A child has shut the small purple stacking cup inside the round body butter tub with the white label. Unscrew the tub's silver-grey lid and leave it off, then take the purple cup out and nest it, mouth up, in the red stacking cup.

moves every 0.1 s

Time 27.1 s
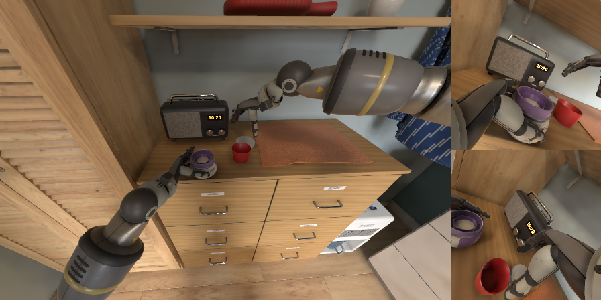C537 R512560363490599508429487570081t513489603i517589604m503583606r490587603l476587586e597519299 L478582341583534545542517411080t514501605i519386589m502411605r488415601l477421590e418609239

Ri496500500m501451470r501449479l504459501
Rm502463462r502452458l506447479
Ri498500500m502483470r502472457l504462462
Rr501493473l502485466
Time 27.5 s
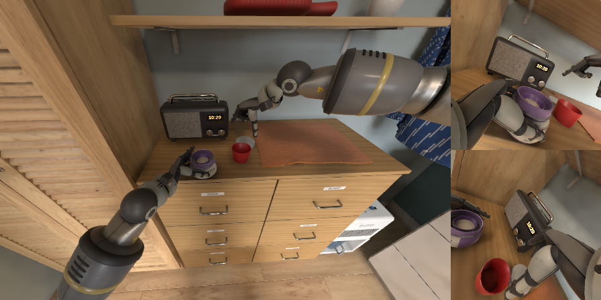C537 R512560363490599508429487570061t513489603i513588604m505538567r492534561l482532562e597519299 L478582341583534545542517411080t513501605i519386589m502411605r488415601l477421590e418609239

Rm500498494l500499482
Rm500499496r500500497
R496500495500499500500t500508501i500497501l501500497
R487500485501497501500t500511501i500494501e499495499
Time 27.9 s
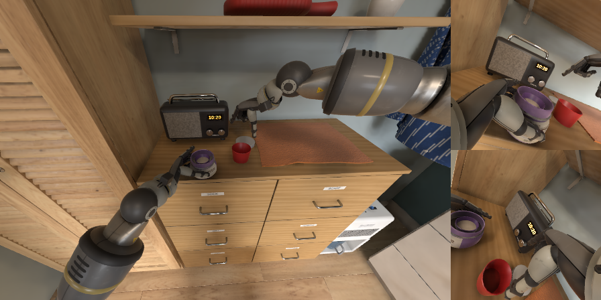C537 R510560361489599508429487569056t513493604i513587604m505536563r492534556l482532551e597518299 L478582341583534545542517411080t514501605i519386589m502411605r488415601l477421590e418609239

R480499477502496502500t500513501i500491501
R478500475502496502500t500512500i500490500
R478501476502495502500t500511500i500490500
R477502477502495502500t500512500i500489500
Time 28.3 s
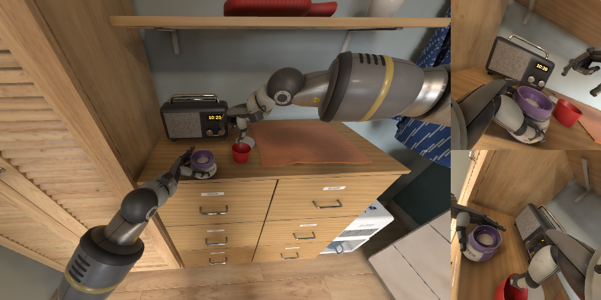C537 R499560350485598511424482562032t513510604i513573605m505536562r492534556l482532551e596517300 L478582342583534545542516411080t514501605i519386589m502411605r488415601l477421590e418609240

R477502477502495503500t500507500i500489500
R476503478503494503500t500504500i500494500
R475504480503492504500i500495500
R474506482504491504500t500502500
